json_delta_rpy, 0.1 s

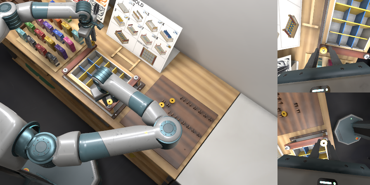R 422 -262 152, 0 -1 -100, -83 55 -1, 27. L 688 9 121, -1 0 -100, -99 -13 1, 42. Camera 45 -619 1379, 36 19 -91, 47 -88 0

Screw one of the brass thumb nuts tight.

{"right": {"position": {"x": -0.1, "y": -0.6, "z": -0.9}, "grip": 0.01}}
